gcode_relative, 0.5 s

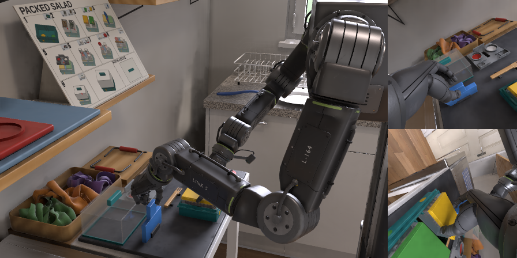R 377 -59 75, 45 -3 -89, 8 100 1, 33, tips 13 8 105, 13 70 105, 6 37 53, -9 35 48, -18 34 44. L 485 64 110, -8 -30 -95, -99 9 6, 20, tips 13 -24 104, 20 -56 105, 5 -56 105, -8 -34 55, -18 -33 50. Base. Camera 160 960 684, 22 -90 -37, -97 -23 1

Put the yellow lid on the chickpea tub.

T1 G91 G1 X0.0 Y0.0 Z0.0 A0.0 B0.0 C0.0 S18.4
T2 G91 G1 X-0.2 Y-0.3 Z-8.8 A0.0 B0.0 C0.0 S21.2
T2 M100 (thumb) 0.0 1.1 0.2
T2 M100 (middle) 0.0 -0.2 -0.1
